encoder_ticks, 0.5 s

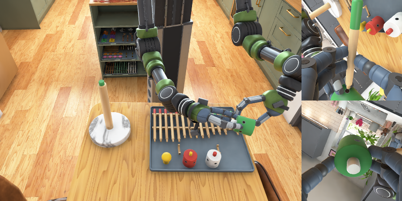R joints 4 11 85 119 -24 128, 718 -109 1213, 60 80 -7, -70 49 -52, 42, tips 0 -29 144, 12 30 146, -12 30 146. L joints -9 33 73 27 -82 -116, 662 -40 1163, -18 -86 -48, 68 24 -69, 5, tips 0 11 144, 12 -11 146, -12 -12 146. Torso joints 816. Base. Camera 1083 -509 1762, -68 23 -69, 31 95 0
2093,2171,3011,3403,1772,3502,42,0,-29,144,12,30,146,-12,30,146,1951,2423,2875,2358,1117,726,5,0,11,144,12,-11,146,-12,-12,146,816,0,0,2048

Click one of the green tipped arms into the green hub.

2087,2162,3017,3414,1775,3490,28,0,-1,135,12,4,137,-12,3,137,1939,2464,2828,2356,1132,733,0,0,-14,130,12,11,135,-12,12,133,816,0,0,2048
